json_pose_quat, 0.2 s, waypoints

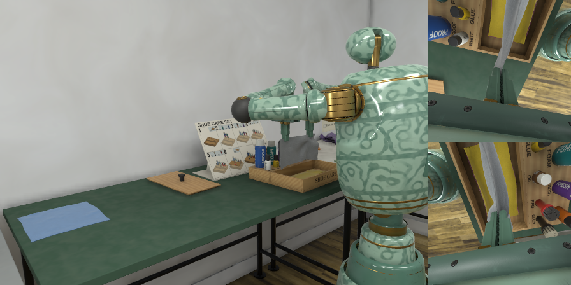R 398 -84 213, 0 0 -100, 100 1 0, 2. L 403 82 215, 0 0 -100, -100 0 0, 2. Base. Camera -510 1221 466, 76 -62 -18, -64 -77 -3
{"right": {"position": [0.398, -0.084, 0.213], "rotation": [0.001, -0.705, -0.709, 0.000], "gripper": 0.002}, "left": {"position": [0.403, 0.082, 0.215], "rotation": [0.001, 0.707, -0.707, 0.000], "gripper": 0.002}, "base": [0.000, 0.000, 0.000]}

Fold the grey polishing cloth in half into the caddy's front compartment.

{"right": {"position": [0.397, -0.083, 0.213], "gripper": 0.000}, "left": {"gripper": 0.000}, "base": [-0.005, -0.025, 0.000]}
